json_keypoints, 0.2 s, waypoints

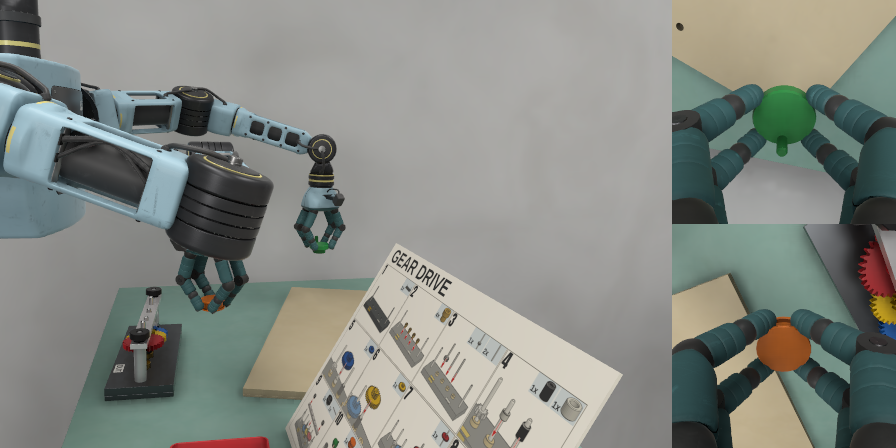R 321 -16 138, 1 0 -100, -81 58 -1, 9, tips 19 -13 129, 19 12 129, -19 13 130, -19 -14 129. L 578 368 147, 0 0 -100, -95 -30 0, 28, tips 19 22 131, 19 -22 131, -19 -21 131, -19 21 131. Base. Camera 298 -909 424, 24 96 -17, 97 -24 3
{"right": {"points": [320.3, -16.5, 257.9, 333.1, -24.7, 138.0, 309.8, -8.0, 137.8], "thumb": [18.9, -12.6, 129.2], "index": [18.6, 12.3, 129.4], "middle": [-18.6, 12.8, 129.8], "ring": [-18.6, -13.5, 129.5]}, "left": {"points": [578.7, 368.5, 266.7, 555.7, 361.3, 146.8, 601.3, 375.6, 146.7], "thumb": [18.9, 22.4, 130.6], "index": [18.6, -21.6, 130.8], "middle": [-18.6, -21.3, 130.5], "ring": [-18.6, 21.2, 130.5]}, "base": [0.0, 0.0, 0.000]}

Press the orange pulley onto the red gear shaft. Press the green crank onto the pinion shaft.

{"right": {"points": [260.3, -2.3, 262.8, 269.6, -6.6, 142.8, 251.4, 1.8, 142.8], "thumb": [18.1, -7.5, 126.8], "index": [18.6, 1.6, 124.9], "middle": [-18.6, 2.8, 125.8], "ring": [-18.6, -2.0, 124.8]}, "left": {"points": [578.7, 368.5, 266.6, 563.0, 363.6, 146.7, 594.2, 373.4, 146.6], "thumb": [18.8, 16.9, 129.3], "index": [18.6, -11.6, 127.8], "middle": [-18.6, -12.1, 127.6], "ring": [-18.6, 11.6, 127.5]}, "base": [0.0, -0.1, 0.000]}
